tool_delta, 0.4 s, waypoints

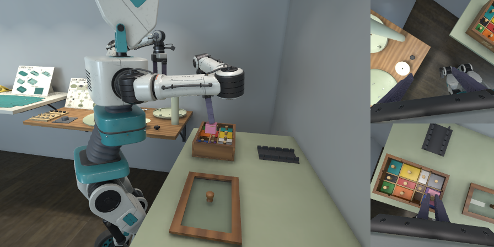R 124 312 973, 21 98 -2, -3 -1 -100, 15. L -152 204 1389, 0 100 0, 46 0 -89, 128. Camera 480, 1 32 95, 100 -2 0

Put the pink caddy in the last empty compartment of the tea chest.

R473436513503499492485 L500500500500500500500
